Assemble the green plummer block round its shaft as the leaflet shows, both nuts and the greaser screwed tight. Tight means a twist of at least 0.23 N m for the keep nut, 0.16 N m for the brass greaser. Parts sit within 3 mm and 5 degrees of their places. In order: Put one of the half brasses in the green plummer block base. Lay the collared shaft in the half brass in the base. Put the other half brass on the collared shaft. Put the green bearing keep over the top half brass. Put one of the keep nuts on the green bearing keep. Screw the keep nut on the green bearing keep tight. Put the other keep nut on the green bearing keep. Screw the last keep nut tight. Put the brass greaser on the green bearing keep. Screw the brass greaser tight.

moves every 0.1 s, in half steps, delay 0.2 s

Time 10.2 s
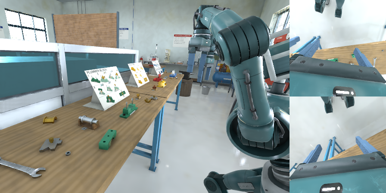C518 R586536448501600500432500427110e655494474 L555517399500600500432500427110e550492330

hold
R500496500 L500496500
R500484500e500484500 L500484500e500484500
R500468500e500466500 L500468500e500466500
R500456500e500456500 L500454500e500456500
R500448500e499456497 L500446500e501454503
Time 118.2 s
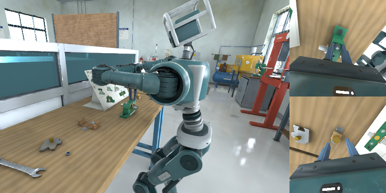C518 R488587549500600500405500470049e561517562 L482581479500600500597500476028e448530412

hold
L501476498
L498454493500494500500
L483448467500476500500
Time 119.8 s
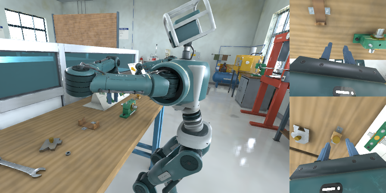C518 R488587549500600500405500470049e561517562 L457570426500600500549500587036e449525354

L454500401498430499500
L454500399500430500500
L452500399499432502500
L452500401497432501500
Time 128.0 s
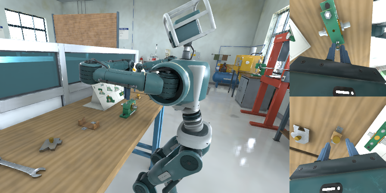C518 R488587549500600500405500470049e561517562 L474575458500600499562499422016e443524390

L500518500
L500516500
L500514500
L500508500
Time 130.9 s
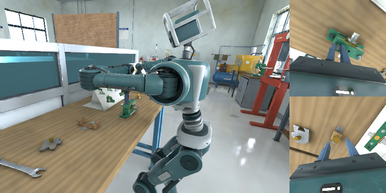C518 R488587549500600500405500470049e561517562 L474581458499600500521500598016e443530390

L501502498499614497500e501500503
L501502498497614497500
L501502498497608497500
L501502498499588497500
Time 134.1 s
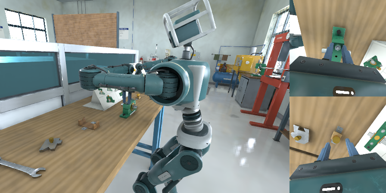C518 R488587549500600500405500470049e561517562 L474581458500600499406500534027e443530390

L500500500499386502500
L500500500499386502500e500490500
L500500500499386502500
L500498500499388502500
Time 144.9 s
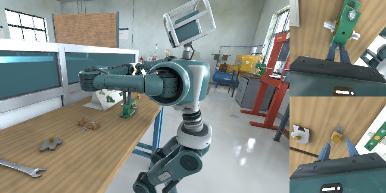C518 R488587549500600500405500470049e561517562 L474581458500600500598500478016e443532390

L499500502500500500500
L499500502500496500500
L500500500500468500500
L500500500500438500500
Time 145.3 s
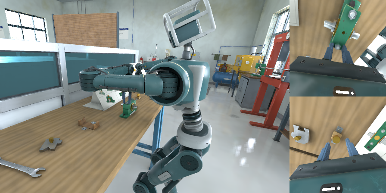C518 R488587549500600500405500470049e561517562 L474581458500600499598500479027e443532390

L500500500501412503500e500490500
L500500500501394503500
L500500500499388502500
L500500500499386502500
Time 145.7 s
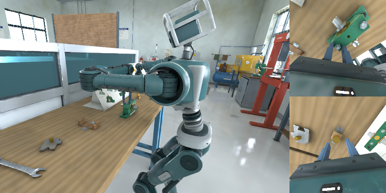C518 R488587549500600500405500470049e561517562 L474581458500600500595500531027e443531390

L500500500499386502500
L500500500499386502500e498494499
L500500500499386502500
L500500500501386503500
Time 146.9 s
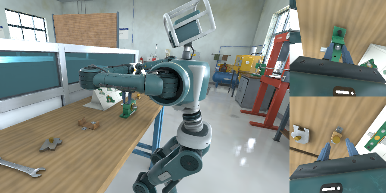C518 R488587549500600500405500470049e561517562 L474581458500600500403500524027e443530390

L500500500499386502500
L500500500499386502500e500490500
L500500500499386502500
L500500500501386503500
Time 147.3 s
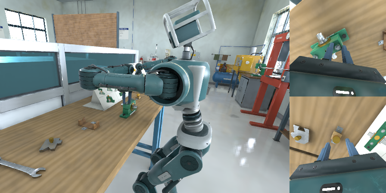C518 R488587549500600500405500470049e561517562 L474581458500600499418500442027e443530390

L500500500501386503500
L500500500502390501500
L500500500500410500500
L500500500500434500473e501492503
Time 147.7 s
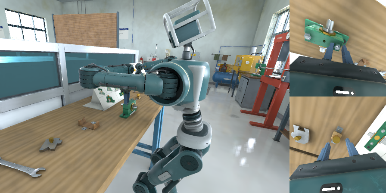C518 R488587549500600500405500470049e561517562 L474581458500600500490500401027e443529390

L500500500499466502500
L500500500500490500500
L500500500500498500500
L501500498500506500500
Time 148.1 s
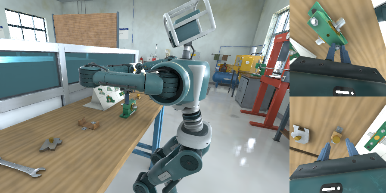C518 R488587549500600500405500470049e561516562 L474581458500600500530500405017e443528390

L501500498500532500500
L501500498501562498500
L501500498499588497500
L501500498499606497500
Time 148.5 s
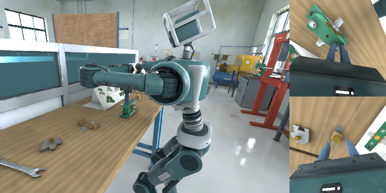C518 R488587549500600500405500470049e561517562 L474581458500600500515500401016e443528390

L501500498499614497500
L501500498499614497500e500502500
L501500498499614497500
L501500498499614497500
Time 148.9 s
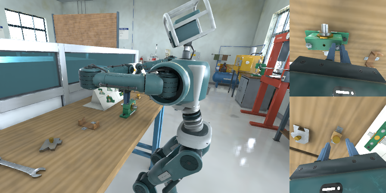C518 R488587549500600500405500470049e561517562 L474581458500600500440500420016e443529390

L501500498499614497500
L501500498499614497500e502496501
L501500498499614497500
L501500498499614497500
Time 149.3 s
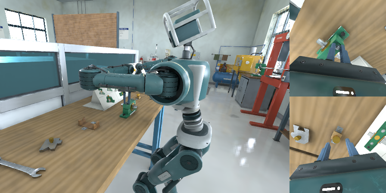C518 R488587549500600500405500470049e561516562 L474581458500600500400500493016e443530390

L501500498499614497500
L501500498499614497500
L501500498499614497500e498500499
L501500498499614497500
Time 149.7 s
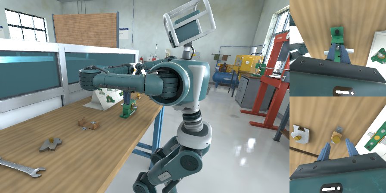C518 R488587549500600500405500470049e561517562 L474581458499600500430499571016e443531390

L501500498499614497500
L501500498499614497500
L501500498499614497500e499496502
L501500498499614497500
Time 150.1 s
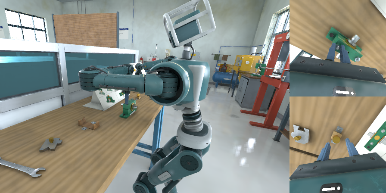C518 R488587549500600500405500470049e561517562 L474581458500600501508499600016e443531390

L501500498499614497500
L501500498499614497500
L501500498499614497500
L500500500499610497500
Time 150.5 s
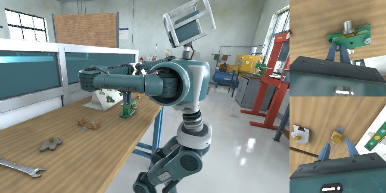C518 R488587549500600500405500470049e561517562 L474581458500600500581500559016e443531390

L501500498499590497500e500498500
L501500498499564497500
L501500498498536499500
hold
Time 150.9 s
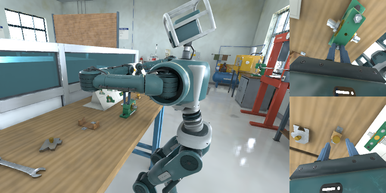C518 R488587549500600500405500470049e561517562 L474581458500600500599500489016e443532390

hold
L501500498500500500511
hold
hold
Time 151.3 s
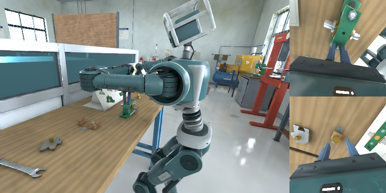C518 R488587549500600500405500470049e561517562 L474581458500600500598500479016e443532390

hold
L499500502500494500500
L499500502500468500500
L500500500500438500500
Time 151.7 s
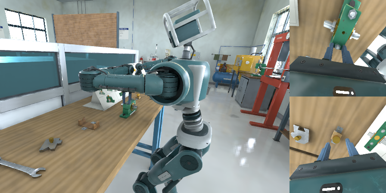C518 R488587549500600500405500470049e561517562 L474581458500600500598500479027e443532390

L500500500500412500500e500494500
L500500500499394502500
L500500500499388502500
L500500500499386502500
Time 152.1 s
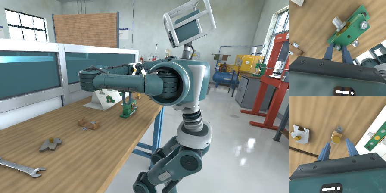C518 R488587549500600500405500470049e561517562 L474581458500600500595500531027e443532390

L500500500499386502500
L500500500501386503500e500494500
L500500500501386503500
L500500500499386502500
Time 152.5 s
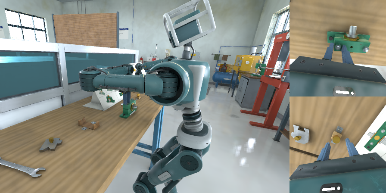C518 R488587549500600500405500470049e561517562 L474581458500600500539500592027e443532390

L500500500499386502500
L500500500499386502500e498496499
L500500500499386502500
L500500500499386502500
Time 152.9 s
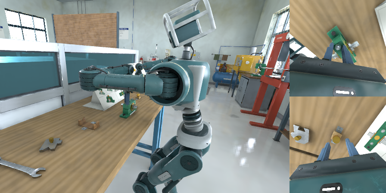C518 R488587549500600500405500470049e561517562 L474581458500600500455500589027e443531390

L500500500501386503500e500498500
L500500500501386503500
L500500500500386500500e500496500
L500500500500386500500
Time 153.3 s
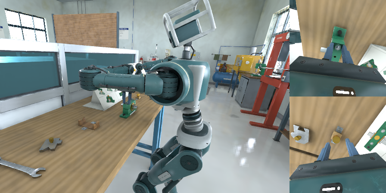C518 R488587549500600500405500470049e561517562 L474581458499600500403500524027e443530390

L500500500499386502500
Re500502500 L500500500499386502500e500494500
L499500502501386503500
L500500500501386503500
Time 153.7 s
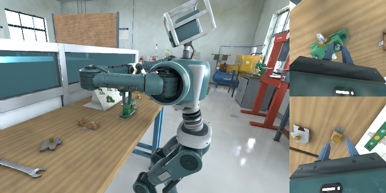C518 R488587549500600500405500470049e561516562 L474581458500600499419500442027e443530390

L501500498499386502500
L500500500499390502500e499494497
L500500500500410500500
L500500500500436500473
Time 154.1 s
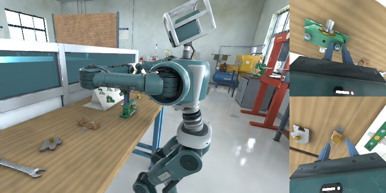C518 R488587549500600500405500470049e561516562 L474581458500600499491499400027e443529390

L500500500500464500500
hold
hold
L501500498500506500500
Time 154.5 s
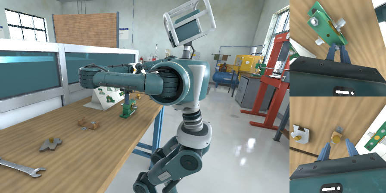C518 R488587549500600500405500470049e561516562 L474581458500600500531499405017e443529390

L501500498500530500500
L501500498500560500500
L501500498501588498500
L501500498501604498500
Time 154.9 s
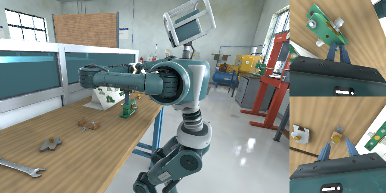C518 R488587549500600500405500470049e561516562 L474581458500600500517500401016e443529390

L501500498499610497500e501498503
L501500498499612497500
L501500498499612497500
L501500498499610497500
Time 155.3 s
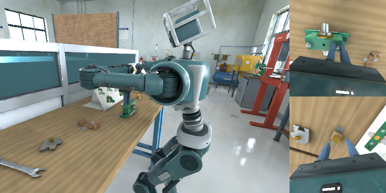C518 R488587549500600500405500470049e561517562 L474581458500600500443500418016e443529390

L501500498499610497500
L501500498499612497500e499500502
L501500498499612497500
L501500498499610497500
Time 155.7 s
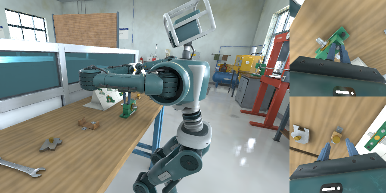C518 R488587549500600500405500470049e561517562 L474581458500600500401500487016e443531390

L501500498499612497500
L501500498499612497500e499498502
L501500498499610497500
L501500498499610497500
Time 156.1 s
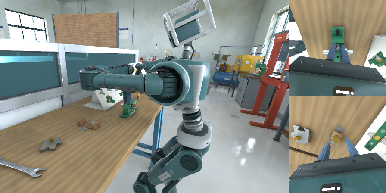C518 R488587549500600500405500470049e561517562 L474581458500600500424500565016e443531390

L501500498499610497500
L501500498499612497500e498496499
L501500498499612497500
L501500498499612497500
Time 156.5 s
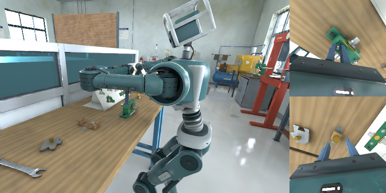C518 R488587549500600500405500470049e561517562 L474581458500600500496500600016e443531390

L501500498499612497500
L501500498499608497500
L500500500499590497500
L500500500501566498500
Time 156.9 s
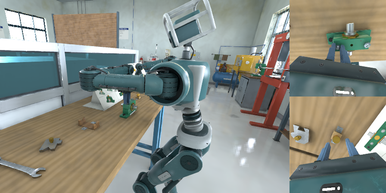C518 R488587549500600500405500470049e561517562 L474581458500600500571500571016e443531390

L500500500501536498500
hold
hold
L501500498500504500514
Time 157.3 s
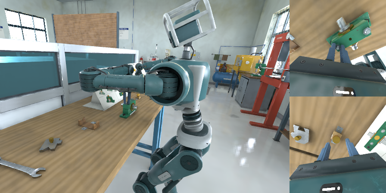C518 R488587549500600500405500470049e561517562 L474581458500600500592500539016e443532390

hold
L500500500
hold
hold
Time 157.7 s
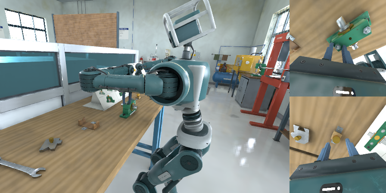C518 R488587549500600500405500470049e561517562 L474581458500600500593500537030e443532390

hold
L500478500500498500500
L501458504500492500500e501470504
L507464517500468500500
L512484529500442500500
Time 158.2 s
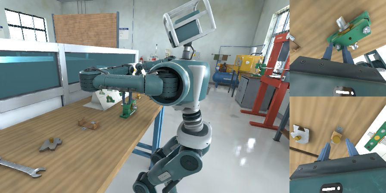C518 R488587549500600500405500470049e561517562 L474580458500600500593500537030e443531390

L512494535500430500500
L514498536499426502500
L514500536499424502500
L514502536501424503500e508490534
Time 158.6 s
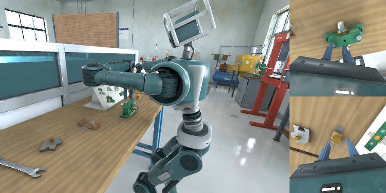C518 R488587549500600500405500470049e561517562 L476575463500600500573500568030e444527396

L514502536501426503500e510486535
L514500536500426500500
L514498536500428500500
L511502531501436503500
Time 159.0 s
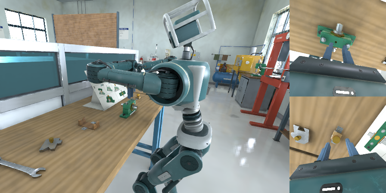C518 R488587549500600500405500470049e561517562 L479575471500600500524500597030e446525404

L508516521501454503500
L506528514500470500500
L502532507
L500526500500496500500
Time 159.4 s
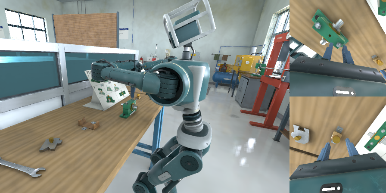C518 R488587549500600500405500470049e561517562 L481575477500600500482500598030e448525411

L501514498
hold
hold
L500500500500502500470
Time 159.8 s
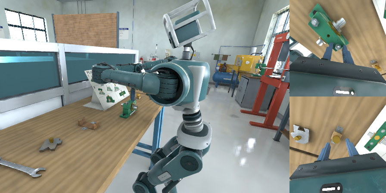C518 R488587549500600500405500470049e561517562 L482581479500600499472501596030e448528412

hold
hold
L500500500
L501500498500504500500
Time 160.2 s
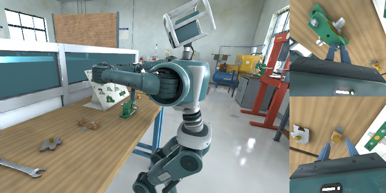C518 R488587549500600500405500470049e561517562 L482581479500600500473500596017e448528412

L501500498500528500500
L501500498501554498500
L501500498501562498500
L501500498498554499500e499496497
